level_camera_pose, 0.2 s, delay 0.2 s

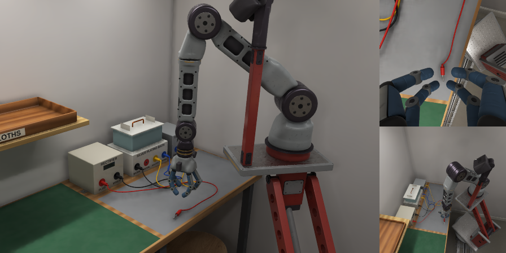R 10 768 1346, -1 100 0, 90 1 -43, 30, tips 18 -23 131, 18 23 131, -18 15 146, -18 -15 146. Base. Camera 861, 2 35 94, 100 -5 0
R502692586499600500590501457030t500500500i500500500m500500500r500500500 B500500500

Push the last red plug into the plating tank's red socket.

R502708586500600500591500459029
